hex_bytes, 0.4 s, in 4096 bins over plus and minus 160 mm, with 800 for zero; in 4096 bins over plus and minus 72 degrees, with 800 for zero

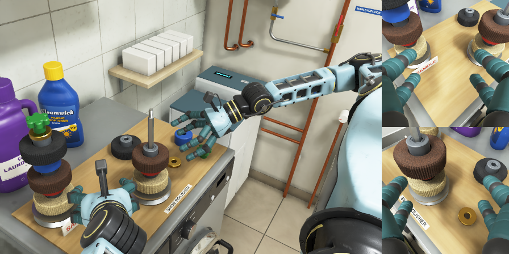R 17 538 717, -84 50 -21, -24 0 97, 93, tips 19 -54 132, 19 54 131, -19 54 131, -19 -55 131. L -138 504 472, -28 50 82, 95 0 32, 70, tips 19 43 131, 19 -43 131, -19 -43 131, -19 43 131. Base. Camera 678, 4 57 82, 100 -7 0

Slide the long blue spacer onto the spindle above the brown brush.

6B8C4A6E36AA8008D042B8008197FA8007C88088007CD8088008328087FF7FB80380080080060F800800800800800800800800800800800800800800800
